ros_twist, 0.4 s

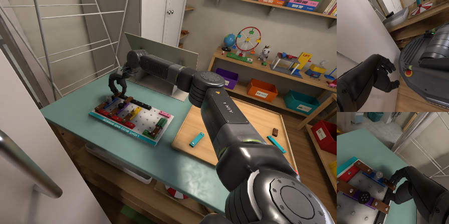R 710 -341 814, 0 0 -100, 93 37 0, 28, tips 15 26 124, 23 68 125, 6 68 125, -10 41 62, -21 39 57. L 23 255 439, 5 -17 -99, -84 53 -13, 31, tips 15 -23 124, 21 -70 126, 4 -70 125, -12 -71 122, -28 -73 109. Base. Head -45 34. Camera 154 -63 1244, 46 -59 -66, -69 -71 14

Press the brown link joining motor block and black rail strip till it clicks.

right_twist: {linear: {x: -0.002, y: 0.000, z: -0.026}, angular: {x: 0.00, y: 0.00, z: 0.00}}
right_gripper: {position: 0.028}
right_thumb: {thumb_x: 0.000, thumb_y: 0.000, thumb_z: 0.000}
right_index: {index_x: 0.000, index_y: 0.000, index_z: 0.000}
right_middle: {middle_x: 0.003, middle_y: 0.000, middle_z: 0.000}
right_ring: {ring_x: 0.000, ring_y: 0.001, ring_z: 0.003}
right_little: {little_x: -0.001, little_y: 0.000, little_z: 0.002}
left_twist: {linear: {x: 0.000, y: 0.000, z: 0.000}, angular: {x: 0.00, y: 0.00, z: 0.00}}
left_gripper: {position: 0.031}
left_thumb: {thumb_x: 0.000, thumb_y: 0.000, thumb_z: 0.000}
left_index: {index_x: 0.000, index_y: 0.000, index_z: 0.000}
left_middle: {middle_x: 0.000, middle_y: 0.000, middle_z: 0.000}
left_ring: {ring_x: 0.000, ring_y: 0.000, ring_z: 0.000}
left_little: {little_x: 0.000, little_y: 0.000, little_z: 0.000}
cmd_vel: {linear: {x: 0.000, y: 0.000}, angular: {z: 0.000}}
head: {pan: 0.00, tilt: 0.00}
